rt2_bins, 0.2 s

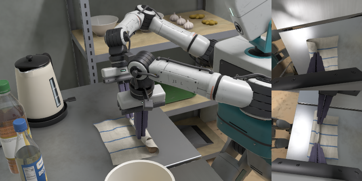R 462 -193 47, 8 33 -94, 97 -23 0, 2. L 490 -76 46, -5 -20 -98, 97 -22 -1, 2. Base. Camera 913 643 651, -44 -76 -48, -85 52 -5

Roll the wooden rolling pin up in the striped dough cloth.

0 130 128 127 128 128 128 244 130 128 127 128 128 128 250 128 128 128
